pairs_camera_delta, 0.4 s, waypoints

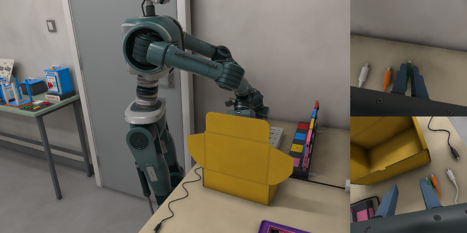R 268 93 1220, -14 96 -23, -78 3 63, 42. L 468 13 1602, 35 45 82, 86 20 -48, 10. Base. Camera 676, -6 -92 -38

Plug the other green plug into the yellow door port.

R: position x=-13 y=+37 z=+43 rotation rx=-2.2 ry=-13.7 rz=+10.2 | L: position x=-5 y=-5 z=+3 rotation rx=-0.6 ry=-0.4 rz=+0.3 grip=-10
